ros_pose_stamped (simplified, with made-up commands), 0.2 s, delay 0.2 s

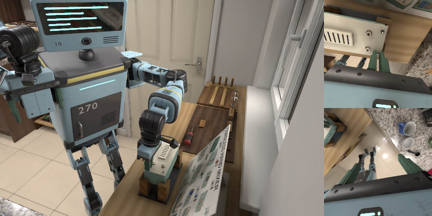R 328 -281 417, 0 0 -100, 0 -100 0, 110. L 505 -10 151, -8 -4 -100, 43 -90 0, 8. Base. Camera 990 -383 760, -64 58 -50, 66 75 2
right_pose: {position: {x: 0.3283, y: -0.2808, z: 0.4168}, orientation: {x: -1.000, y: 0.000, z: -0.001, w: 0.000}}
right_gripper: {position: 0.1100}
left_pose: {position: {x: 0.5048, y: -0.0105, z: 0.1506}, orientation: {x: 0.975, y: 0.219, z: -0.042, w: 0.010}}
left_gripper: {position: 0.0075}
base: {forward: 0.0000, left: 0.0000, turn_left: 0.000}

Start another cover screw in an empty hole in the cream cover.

right_pose: {position: {x: 0.3286, y: -0.2811, z: 0.4166}, orientation: {x: -1.000, y: 0.000, z: -0.001, w: 0.000}}
left_pose: {position: {x: 0.5048, y: -0.0144, z: 0.1475}, orientation: {x: 0.970, y: -0.237, z: -0.046, w: -0.011}}
left_gripper: {position: 0.0000}
